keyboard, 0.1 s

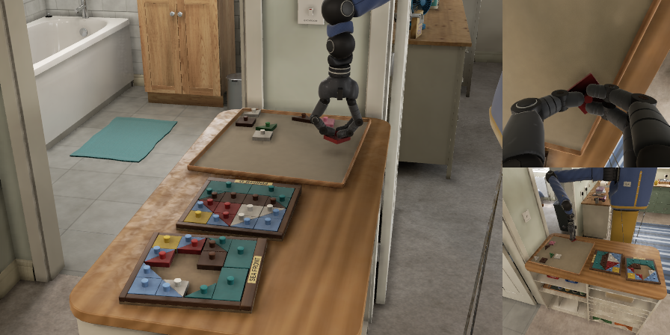R 231 717 1782, -1 100 0, 100 1 -2, 2, tips 0 -15 158, 15 9 160, -15 10 160. Base. Camera 777, -1 42 91, 100 2 0

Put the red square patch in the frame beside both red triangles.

> a17 s23 e2 x2
